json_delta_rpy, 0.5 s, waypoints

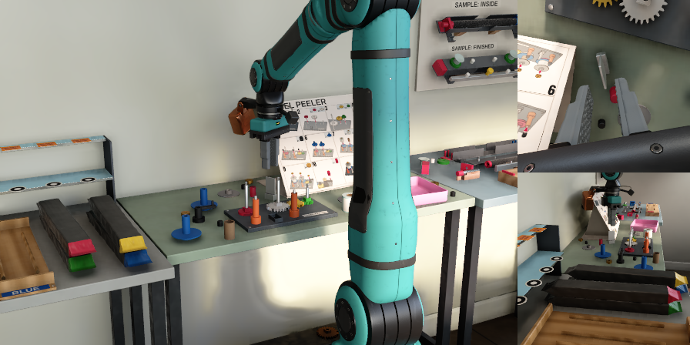R 602 113 100, 0 0 -100, -69 72 0, 24. Camera -1042 405 568, 95 -15 -28, -16 -99 -1

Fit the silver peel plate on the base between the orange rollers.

{"arm": {"position": {"x": 1.2, "y": -0.1, "z": -20.8}, "rotation": {"roll": -0.1, "pitch": 0.2, "yaw": 0.6}, "grip": 0.18}}
